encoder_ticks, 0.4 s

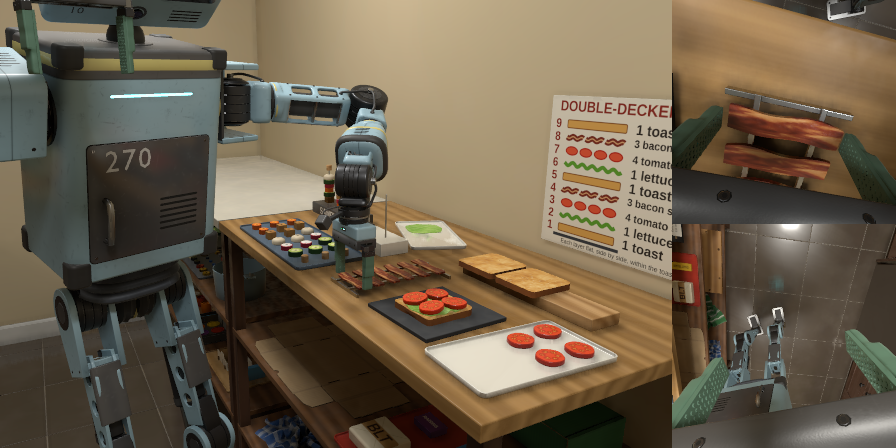R joints -11 141 48 102 -41 92 -135, 360 -240 467, 0 0 -100, 0 -100 0, 110. L joints 96 64 -115 121 73 -67 -49, 344 309 29, 0 -1 -100, -94 34 0, 110. Torso joints 508. Base. Camera 1132 -589 457, -66 71 -25, 73 68 0
1927,3657,2598,3213,1585,3097,510,110,3138,2778,743,3421,2880,1291,1488,110,508,0,0,2048

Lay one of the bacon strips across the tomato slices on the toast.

1927,3657,2598,3214,1585,3097,510,110,3129,2774,741,3416,2872,1299,1490,110,508,0,0,2048
